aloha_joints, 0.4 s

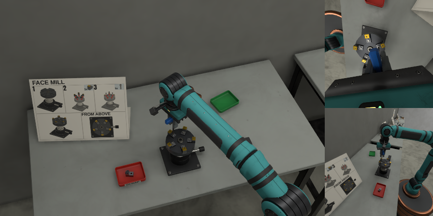R joints -45 -5 89 0 95 88, 441 383 1109, 1 0 -100, 68 73 0, 15. Camera -487 310 2374, 62 8 -78, 10 -99 -2
[-0.793, -0.082, 1.555, -0.008, 1.667, 1.541, 0.14]

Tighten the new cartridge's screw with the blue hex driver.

[-0.791, -0.081, 1.558, -0.001, 1.667, 2.549, 0.00]
